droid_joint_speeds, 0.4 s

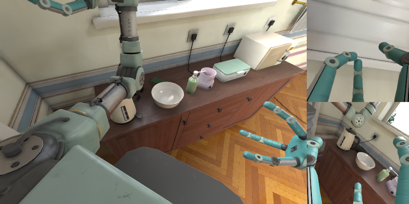R joints 13 47 -2 126 -78 71 -156, 375 -142 299, 13 99 -7, 99 -13 -1, 142, tips 0 -82 147, 71 41 147, -71 41 147. L joints 71 11 7 96 -24 124 5, 245 345 597, -99 11 3, -6 -66 75, 33, tips 0 54 147, 9 -5 147, -9 -5 147. Torso joints 410. Camera 95 35 622, 58 30 -75, 46 -89 0

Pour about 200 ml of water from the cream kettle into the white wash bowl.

[-0.14, -0.03, 0.11, 0.03, 0.06, -0.03, -0.08, 0.00, 0.000, 0.000, 0.000, 0.000, 0.000, 0.000, 0.000, 0.000, 0.000, -0.19, -0.72, -0.02, -0.08, -0.05, -0.03, -0.58, 0.76, 0.000, 0.000, 0.000, 0.000, 0.000, 0.000, 0.000, 0.000, 0.000, 0.000]
